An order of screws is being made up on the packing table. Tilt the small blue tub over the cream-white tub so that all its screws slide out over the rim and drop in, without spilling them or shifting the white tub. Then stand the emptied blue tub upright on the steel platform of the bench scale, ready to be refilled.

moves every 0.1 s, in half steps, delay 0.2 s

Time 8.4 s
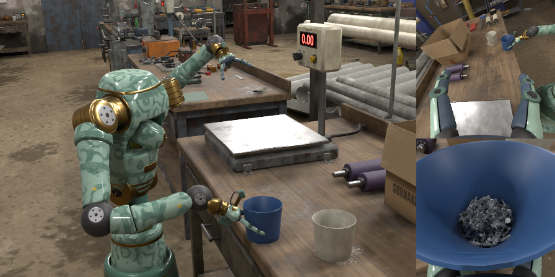C517 R526646541588547501501500400083t500453597i500548597e426632529 L518568660537541417409535477083t500550596i500451597e457589714

Rt500528503i500457500
R500490500t500529503i500455499
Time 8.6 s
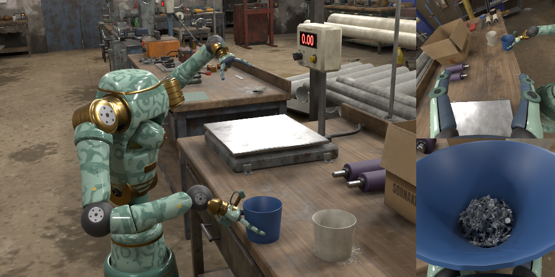C517 R526646541588547501501500400083t500454597i500547597e426632529 L518568660537541417409535477083t500550596i500451597e457589714

R506468501t500531502i500453498
R517450505502500498500t500532502i500451497
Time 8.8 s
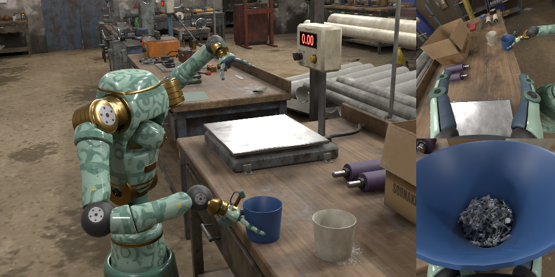C517 R526646541588547501501500400083t500454597i500547597e426632529 L518568660537541417409535477083t500550596i500451597e457589714

R533446508511502498500t500533501i500450496
R547450510521506497500
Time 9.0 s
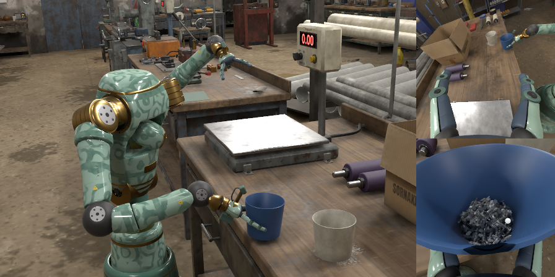C517 R528641542588547501501501400083t500454597i500547597e429631528 L518568659537541417409535477083t500550596i500451597e457589714

R555458511529508499500
R557466512533508498500
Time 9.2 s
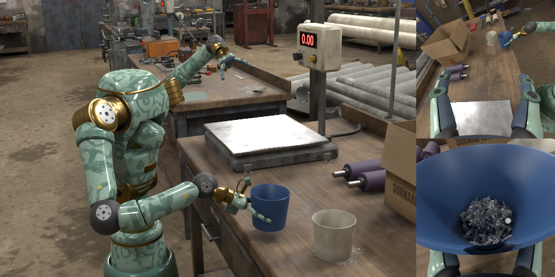C517 R533636543589546503499508400082t500454597i500548597e434630529 L518568659537541417409535477083t500550596i500451597e457589714

R559472512535508496500e559490520
R561474513535508496500
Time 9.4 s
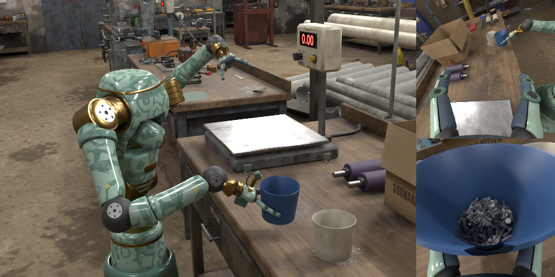C517 R540632544589545506496520402082t500454597i500548596e441630532 L519568660537541417409535477083t500550596i500451597e457589714

R561478511533508496500
R561482511533508496500
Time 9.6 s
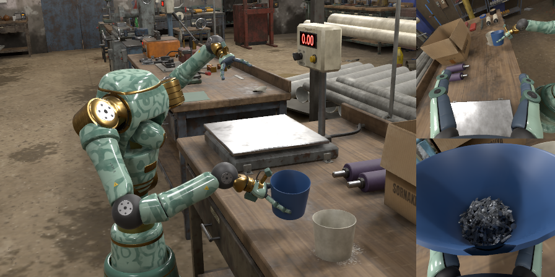C517 R546630546590543509494533406082t500454597i500548596e447629534 L518568660537541417409535477083t500550596i500451597e457589714

R561484511535508498500
R561486509535510498500
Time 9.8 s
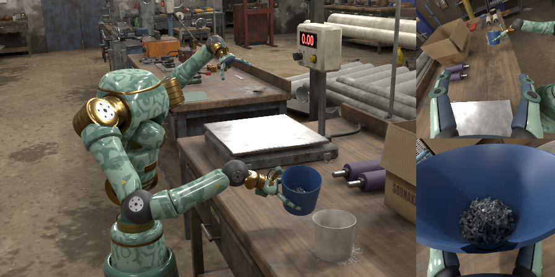C517 R554628547591540511492544411082t500454597i500548596e454628538 L519568660537541417409535477083t500550596i500451597e457589714

R558490506531508495500
R551494501529508497500
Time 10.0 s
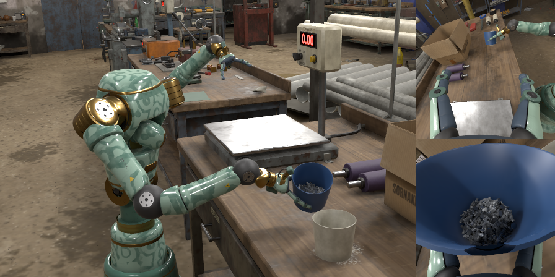C517 R561627548591538513489556418082t500455597i500548596e460625541 L519568660537541417409535477083t500550596i500451597e457589714

R542498493525506498500
R530500491519504497500
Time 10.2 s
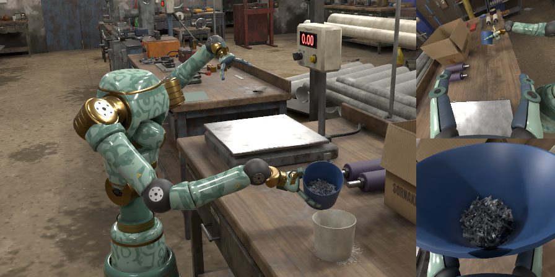C517 R567626548592536515487564425082t500455597i500548596e465623544 L519568660537541417409535477083t500550596i500451597e457589714

R511500494
R498498498502502498500
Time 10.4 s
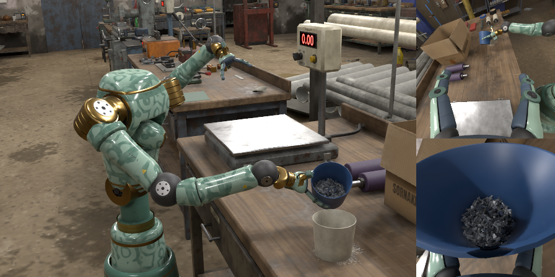C517 R571627547593534516487570430082t500455597i500548596e468620546 L519568660537541417409535477083t500550596i500451597e457589714

hold
hold
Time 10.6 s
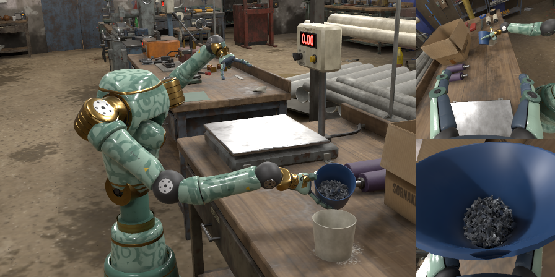C517 R571627547593533516486571431082t500455597i500548596e468620546 L518568660537541417409535477083t500550596i500451597e457589714

hold
hold
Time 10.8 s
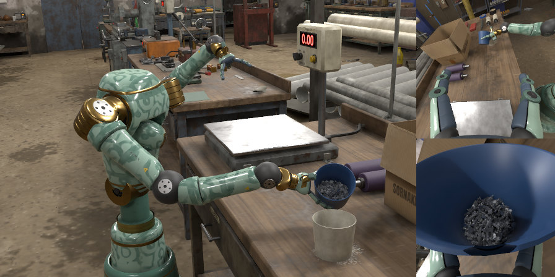C517 R571627547593533516486571431082t500455597i500548596e468620546 L518568660537541417409535477083t500550596i500451597e457589714

hold
hold
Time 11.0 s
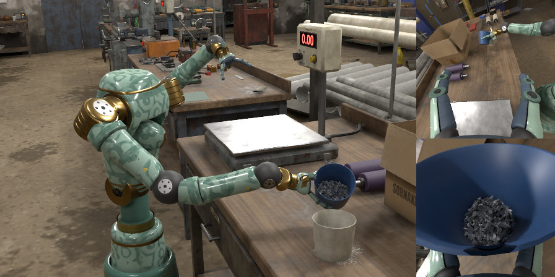C517 R571627547593533516486571431082t500455597i500548596e468620546 L519568660537541417409535477083t500550596i500451597e457589714

hold
Rt500531502i500448496
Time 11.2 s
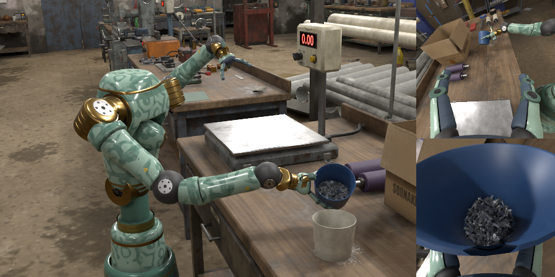C517 R571627547593533516486571431082t500455597i500548596e468620546 L518568660537541417409535477083t500550596i500451597e457589714

hold
hold
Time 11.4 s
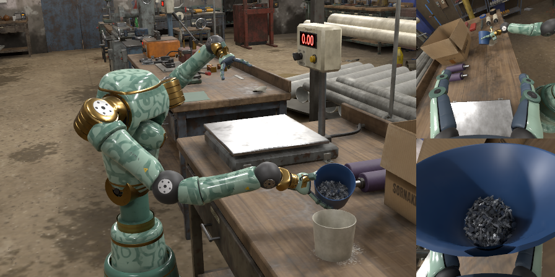C517 R571627547593533516486571431082t500455597i500548596e468620546 L519568660537541417409535477083t500550596i500451597e457589714

hold
hold
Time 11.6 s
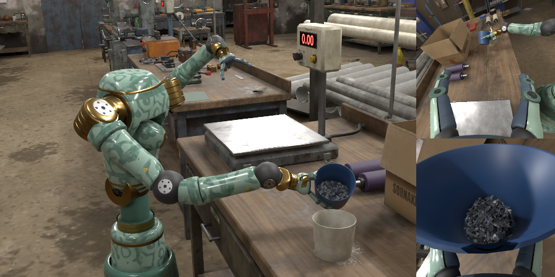C517 R571627547593533516486571431082t500454597i500548596e468620546 L519568660537541417409535477083t500550596i500451597e457589714

hold
hold
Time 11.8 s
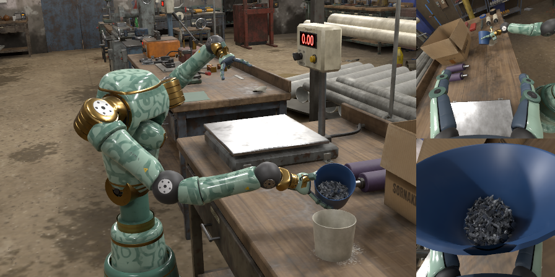C517 R571627547593533516486571431082t500454597i500548596e468620546 L518568660537541417409535477083t500550596i500451597e457589714

hold
hold
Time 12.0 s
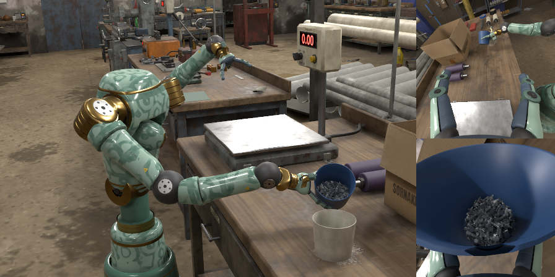C517 R571627547593533516486571431082t500454597i500548596e468620546 L519568660537541417409535477083t500550596i500451597e457589714

hold
hold
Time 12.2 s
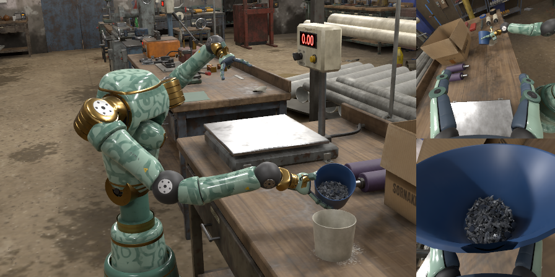C517 R571627547593533516486571431082t500454597i500548596e468620546 L519568660537541417409535477083t500550596i500451597e457589714

R496492497513500498500
R495486493525500496500
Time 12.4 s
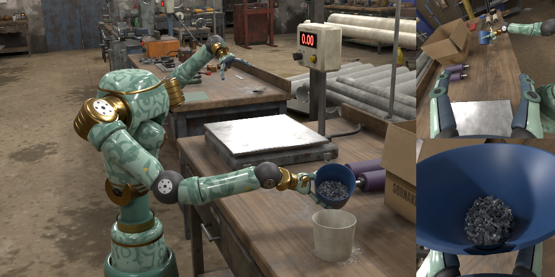C517 R571627547593533516486571431082t500454597i500548596e468620546 L518568660537541417409535477083t500550596i500451597e457589714

R494482489532500493500
R494482487534502492500
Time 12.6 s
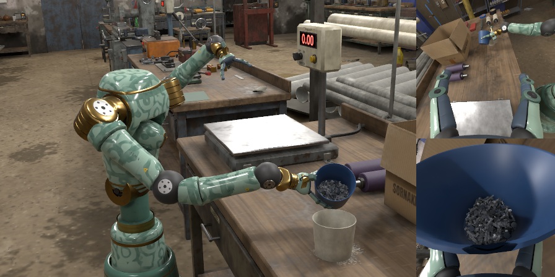C517 R571626547593531518487577437082t500454597i500548596e468620546 L519568660537541417409535477083t500550596i500451597e457589714

R494482485536502490500
R493482485538502490500
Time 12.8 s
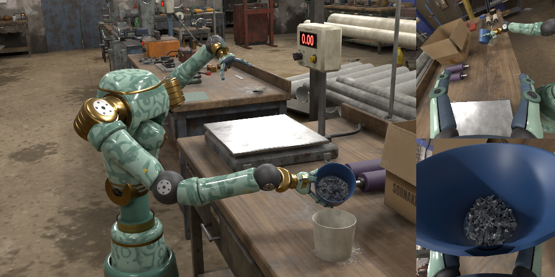C517 R571624545594525521489584447082t500454597i500548596e468620546 L518568660537541417409535477083t500550596i500451597e457589714

R493480483538502492500
R493480483536500492500
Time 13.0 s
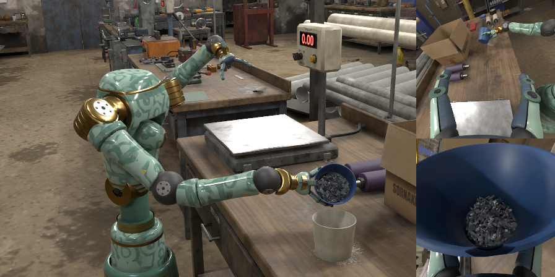C517 R570622544595519524492591460082t500454597i500548596e468621546 L519568660537541417409535477083t500550596i500451597e457589714

R493480483536500492500
R493482485534500492500t500534500i500448495
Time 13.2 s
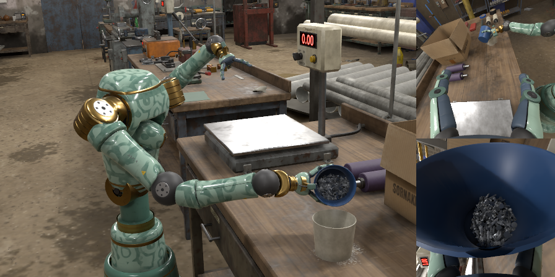C517 R570620542596513526495596473082t500454597i500548596e468621547 L518568660537541417409535477083t500550596i500451597e457589714

R494484487530500493500
R494486487525500494500
